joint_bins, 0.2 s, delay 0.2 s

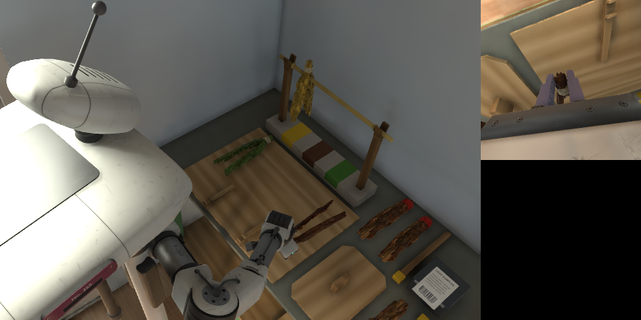R joints 113 106 -110 135 86 -46 34, 518 -236 79, 30 10 -95, 21 96 16, 23. Torso joints 681. Base. Camera -89 -587 1289, 49 42 -77, 67 -74 2

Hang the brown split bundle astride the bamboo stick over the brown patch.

127 129 155 123 160 114 135 29 127 128 128 128
